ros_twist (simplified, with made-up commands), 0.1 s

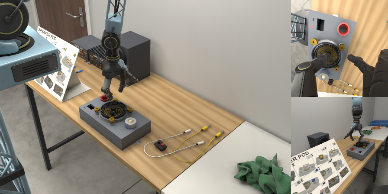R 495 77 155, 2 2 -100, 96 26 2, 52, tips 0 -39 177, 30 122 159, 0 36 178, -30 122 159. Base. Camera -168 -977 996, 51 64 -58, 78 -62 0

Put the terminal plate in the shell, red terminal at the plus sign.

twist: {linear: {x: 0.027, y: -0.224, z: 0.012}, angular: {x: 0.02, y: -0.01, z: -0.28}}
gripper: {position: 0.051}
thumb: {thumb_x: 0.000, thumb_y: 0.000, thumb_z: 0.000}
index: {index_x: 0.000, index_y: 0.000, index_z: 0.000}
middle: {middle_x: 0.000, middle_y: 0.000, middle_z: 0.000}
ring: {ring_x: 0.000, ring_y: 0.000, ring_z: 0.000}
cmd_vel: {linear: {x: 0.000, y: 0.000}, angular: {z: 0.00}}
